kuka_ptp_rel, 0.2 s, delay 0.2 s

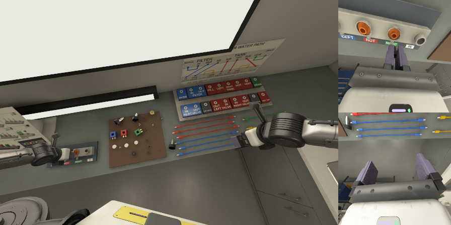R joints -46 138 19 135 84 -38 45, 370 -269 331, 7 5 -100, 52 -85 -1, 94. L joints 43 96 -114 111 51 -25 59, 131 550 95, 0 0 -100, 34 -94 0, 8. Torso joints 613. Base. Head 12 69. Camera 215 12 836, 36 8 -93, 21 -98 0

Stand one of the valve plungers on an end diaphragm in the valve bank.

R: PTP_REL {A1 -0.03, A2 0.00, A3 -0.03, A4 0.02, A5 -0.08, A6 0.02, A7 0.06}
L: PTP_REL {A1 3.76, A2 0.03, A3 -4.21, A4 -8.34, A5 22.66, A6 0.89, A7 -24.58}
L: GRIP(7.5)
